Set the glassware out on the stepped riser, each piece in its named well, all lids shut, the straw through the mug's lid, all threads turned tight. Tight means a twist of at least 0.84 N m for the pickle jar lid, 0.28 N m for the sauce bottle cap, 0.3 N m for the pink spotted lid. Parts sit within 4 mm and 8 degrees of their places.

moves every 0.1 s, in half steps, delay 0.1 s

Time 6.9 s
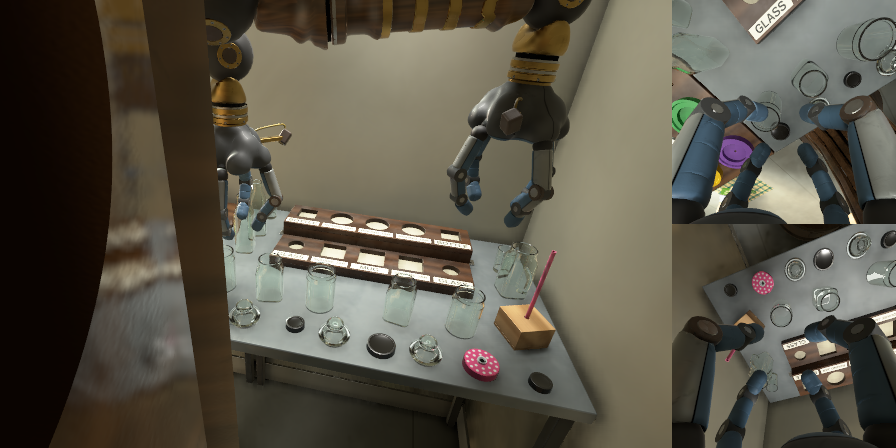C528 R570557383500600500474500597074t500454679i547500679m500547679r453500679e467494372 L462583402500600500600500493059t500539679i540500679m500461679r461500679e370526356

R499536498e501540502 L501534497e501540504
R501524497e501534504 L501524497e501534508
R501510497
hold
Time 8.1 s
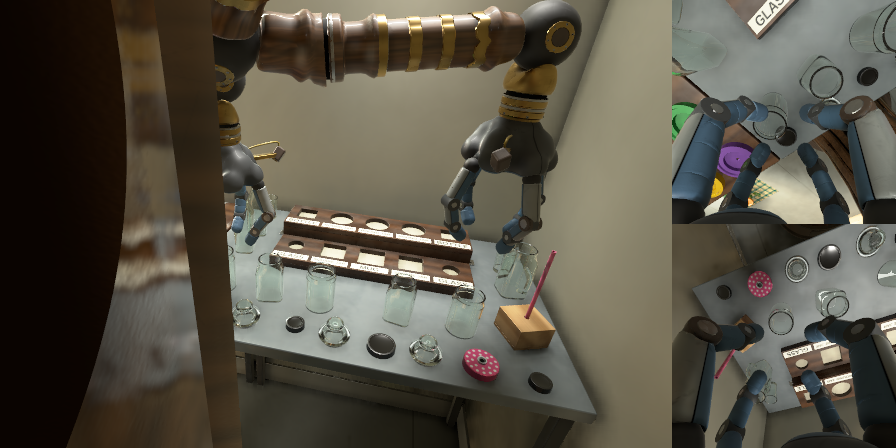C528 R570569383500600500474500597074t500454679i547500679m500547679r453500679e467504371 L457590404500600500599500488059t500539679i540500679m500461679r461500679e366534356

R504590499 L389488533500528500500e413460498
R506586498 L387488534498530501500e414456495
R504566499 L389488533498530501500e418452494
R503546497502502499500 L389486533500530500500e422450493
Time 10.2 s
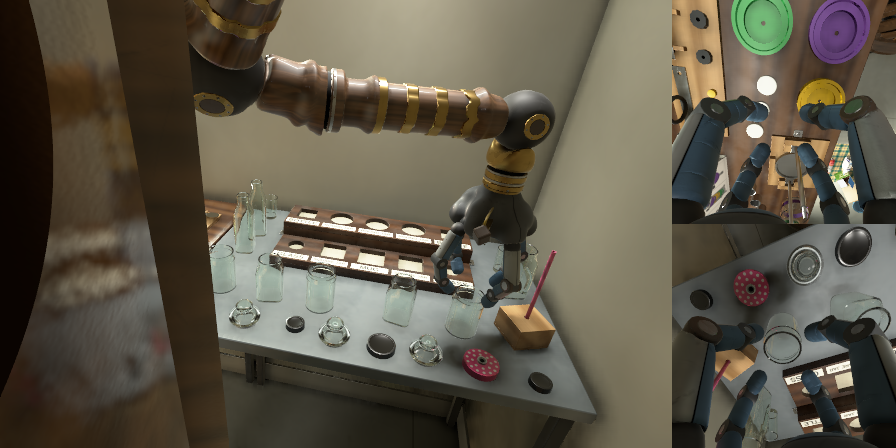C528 R571594383500600500475500597074t500454679i547500679m500547679r453500679e470512366 L379581428500600500566500424059t500539679i540500679m500461679r461500679e314500346

hold
hold
hold
R503512497t500506500i495500500m500495500r505500500
R503524497
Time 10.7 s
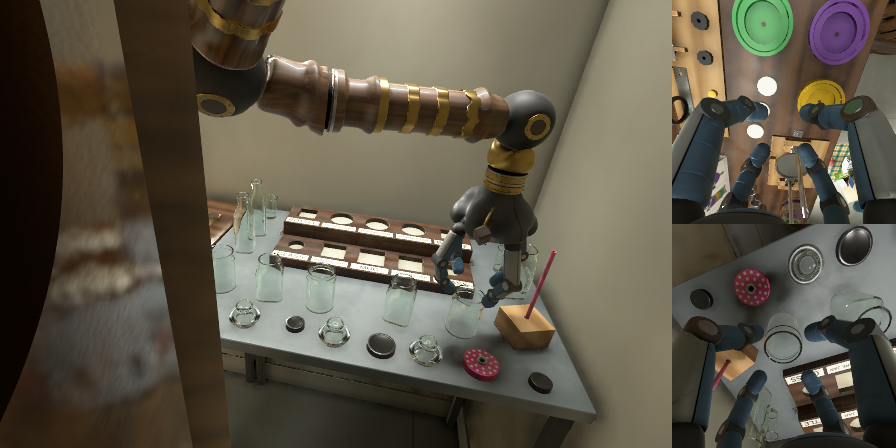C528 R572594384500600500475500597074t500454679i547500679m500547679r453500679e470512366 L379581428500600500565500424059t500539679i540500679m500461679r461500679e314500347

R503528497t500506500i495500500m500495500r505500500
R503526497t500506500i495500500m500495500r505500500e506504500
R501520497t500506500i495500500m500495500r505500500
R501512497t500506500i495500500m500495500r505500500
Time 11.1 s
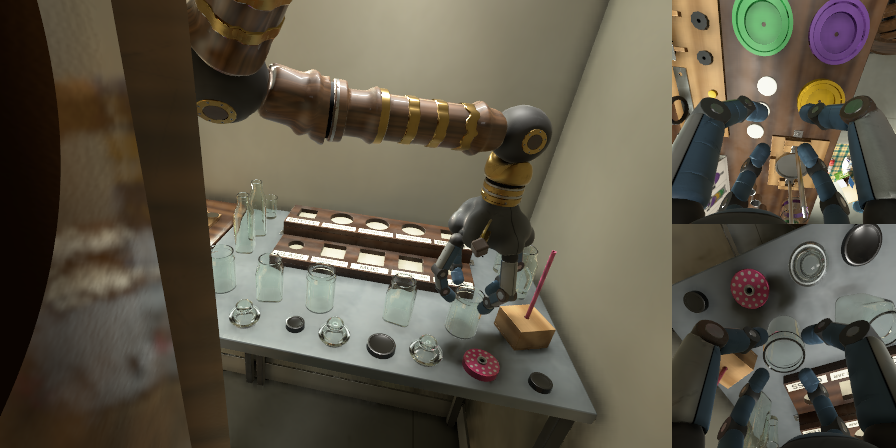C528 R572600383500600500475500597060t500461679i541500679m500541679r459500679e471514365 L379581428500600500565500424059t500539679i540500679m500461679r461500679e314500347

Rt500506500i495500500m500495500r505500500
Rt500500499i495500500m500495500r505500500
Ri495500500m500499500r505500500
Rt500502499i499500499m500498499r501500499
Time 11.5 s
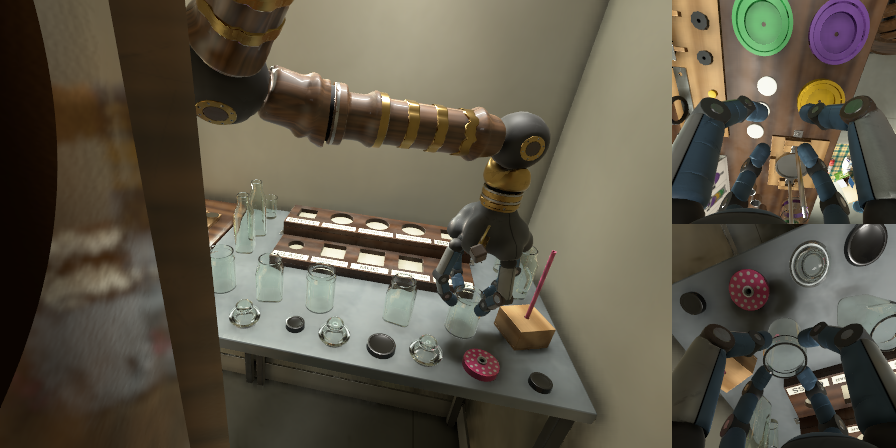C528 R572601383500600500475500597051t500466679i536500679m500537680r465500679e471514365 L379581428500600500565500424059t500539679i540500679m500461679r461500679e314500347

Rt500508499i493500497m500492497r507500497
R502498499t500512497i486500494m500485494r514500494
R500486500t500514494i481500491m500480491r519500491
R498474507500502500500r518500492 L501498497
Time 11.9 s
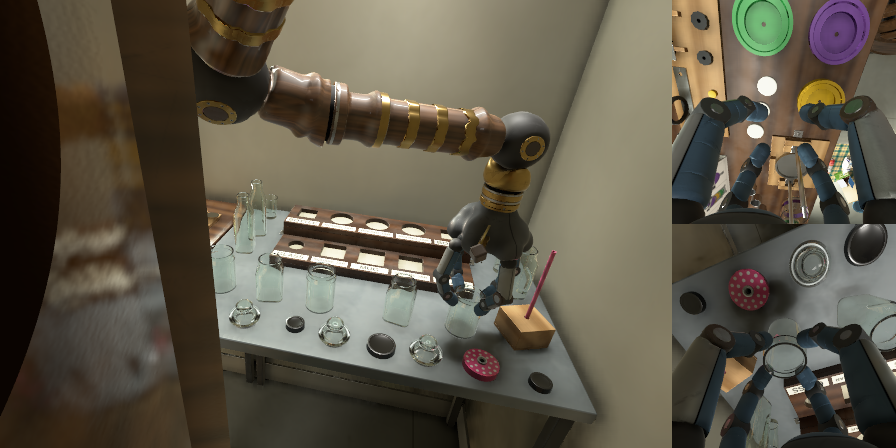C528 R572601383500600500475500597049t500468679i534500679m500536679r466500679e471514365 L379581428500600500565500424059t500539679i540500679m500461679r461500679e314500347

R487466530500512500500
R475464557501524502500i482500492
R462466582501534502500e479436543
R455468599500540500500e479428545
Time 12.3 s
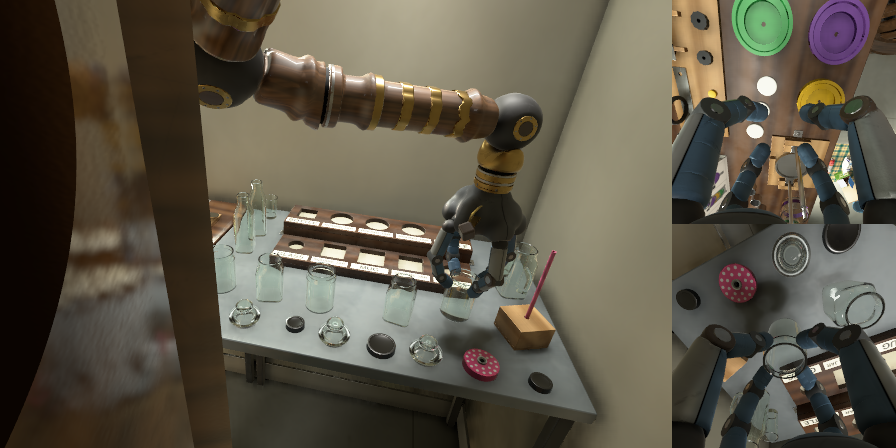C528 R569595390500600500484500599048t500468679i534500678m500535679r467500678e468509368 L379581428500600500565500424059t500539679i540500679m500461679r461500679e314500347

R453470606500542500500e480428541
R453468606500542500500e484434535
R453468604500542500500i483501492e489438531
R453468604500542500500e495442529
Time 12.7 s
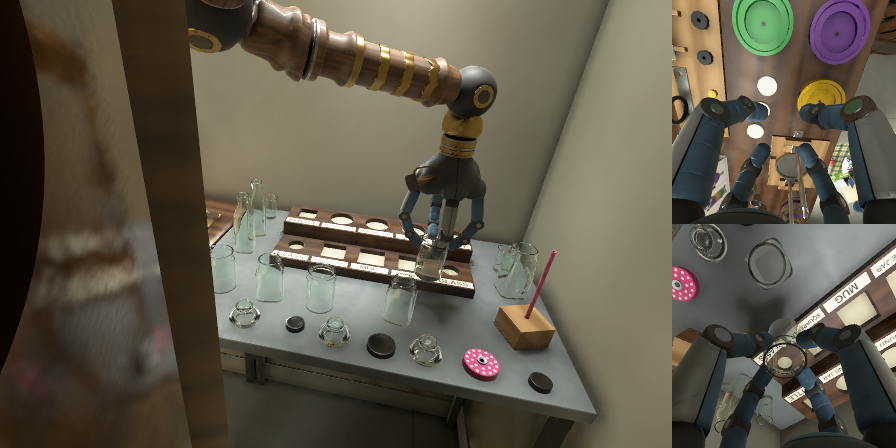C528 R558588413500600500515500599048t500468679i534500678m500535679r467500678e464493377 L379581428500600500565500424059t500539679i540500679m500461679r461500679e314501347

R453468604502542499500e499446528
R453468606502542499500e505452528
R453470604500542500500e513458527
R456474601502540499500e519468525
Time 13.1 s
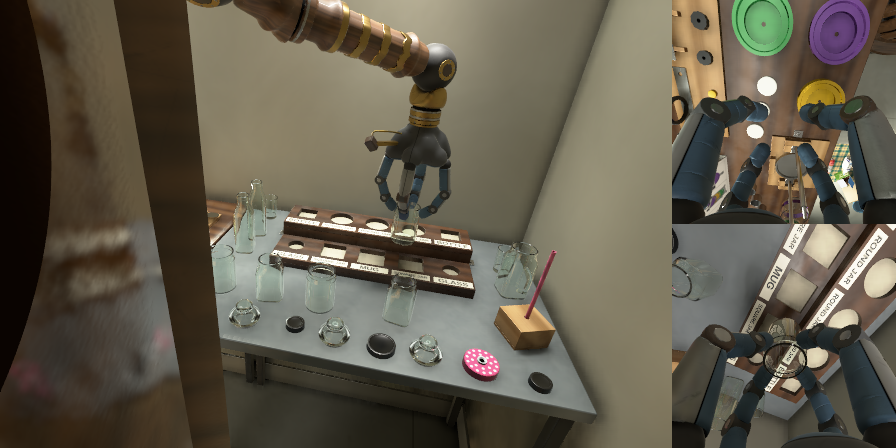C528 R549583433500600500542500591048t500469679i534500678m500535679r467500678e463481383 L379581428500600500565500424059t500539679i540500679m500461679r461500679e314501347

R462490587503536501500e522478522
R470506567503528501500e527494518
R481522544503518501500e524508509
R490532520503510501500e521516506
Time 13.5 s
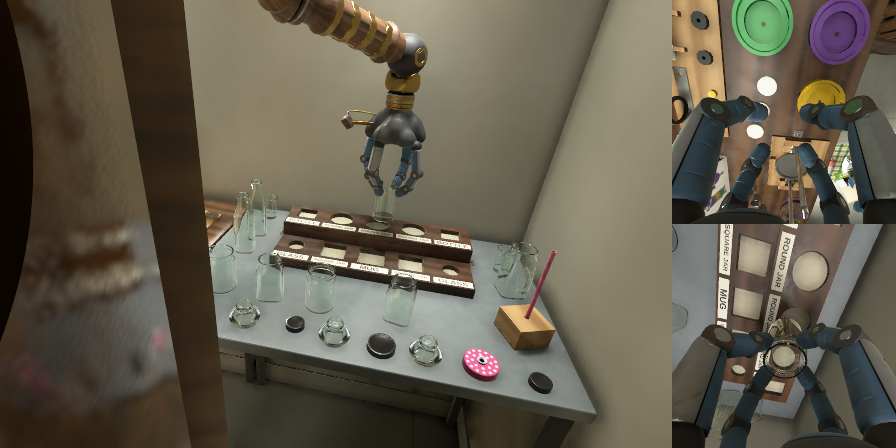C528 R540579454500600499566501575048t500469679i534500678m500536679r467501678e467476388 L379581428500600500565500424059t500539679i540500679m500461679r461500679e314501346

R497524503503504501500
hold
R501498497t500513494i483502493m499481492r517499493
hold
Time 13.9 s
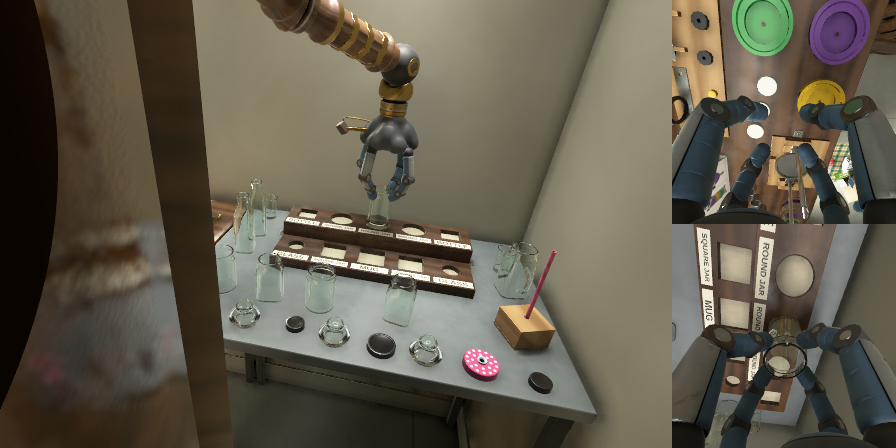C528 R537584459500600500571500570048t500469679i534500678m500536679r467501678e469478388 L379581428500600500565500424059t500539679i540500679m500461679r461500679e314501346

R501500497
R503510495
R502520493
R503522495
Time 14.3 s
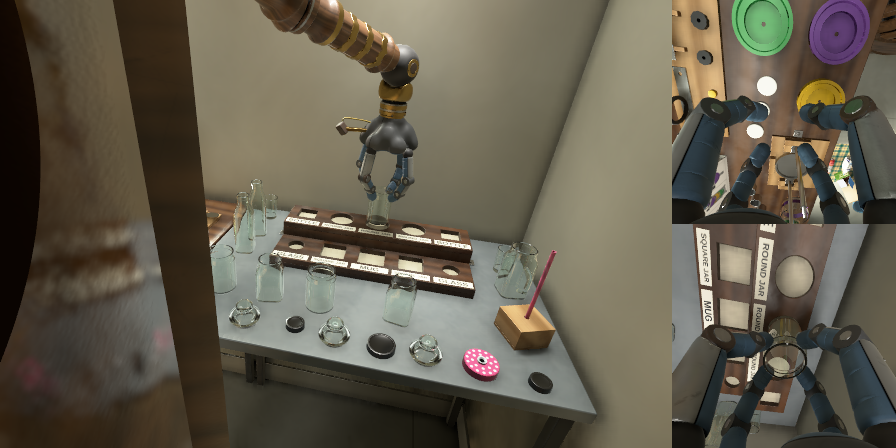C528 R537585459500600500571500571048t500469679i534501678m500536679r466500679e470479388 L379581428500600500565500424059t500539679i540500679m500461679r461500679e314501346

R501518497
hold
R501502497
hold
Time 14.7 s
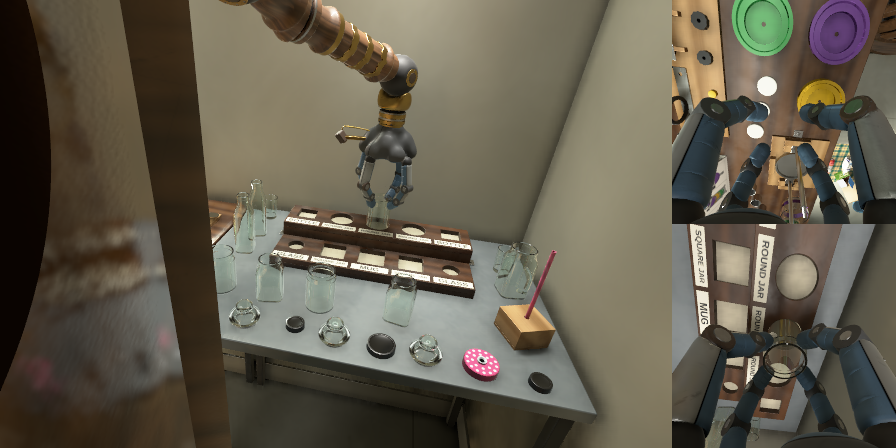C528 R537589459500600500571500571048t500469679i534501678m500536679r466500679e471481387 L379581428500600500565500424059t500539679i540500679m500461679r461500679e314501346

Ri484501493r516500493
Rt500510495i488501495m500486494r513500495
R503500497t500503498i496500498m500495498r504500498
R503498497t500499500i501500500m500501500r499500500
Rt500499500i501500500r499500500
R501498497t500498500i501500500m500501500r498500500
Rt500498500i502500500m500502500r498500500 L501498497
R501492497t500493500i505500500m500505500r494500500
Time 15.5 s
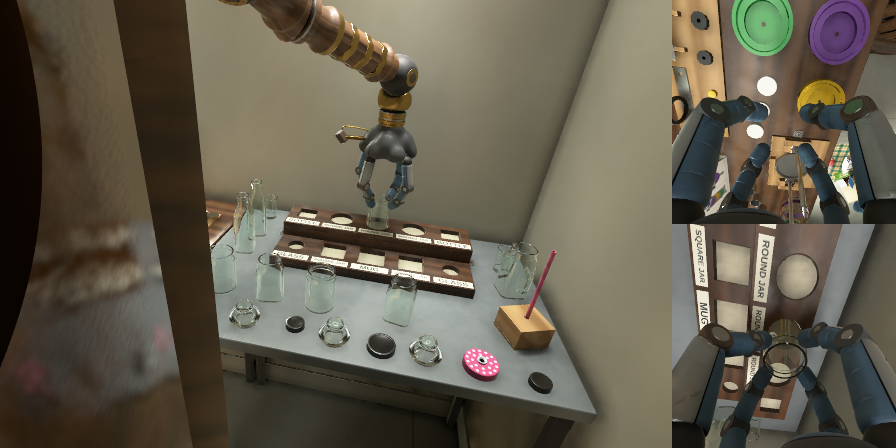C528 R537589459500600500571500571052t500466679i536500679m500538679r464501679e471481387 L379581428500600500565500424059t500539679i540500679m500461679r461500679e314501347

R498476494t500492500i507500500m500507500r494500500
R493460492i504500500m500504500e485476501
R483454480i502500500m500501500
R473460469
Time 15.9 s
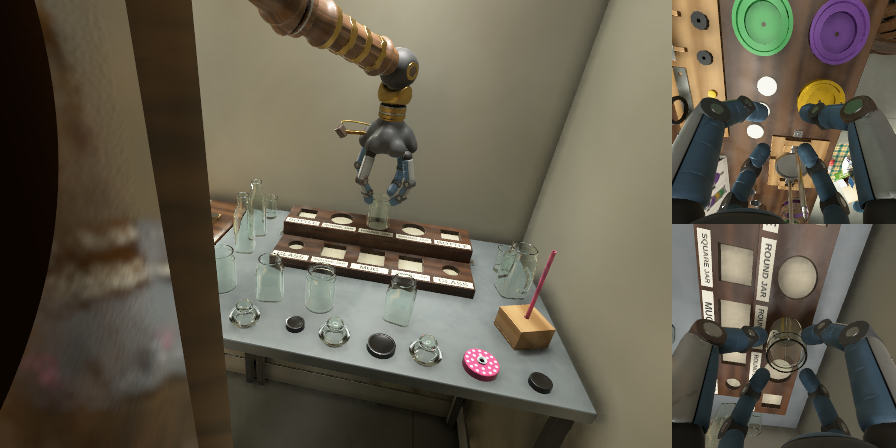C528 R536585458500600500571500571066t500458679i542500679m500544679r459501679e468478387 L379581428500600500565500424059t500539679i540500679m500461679r461500679e314500346

R458474455
R445486443m500499500
R432502430e428496448
R423514422e428498442
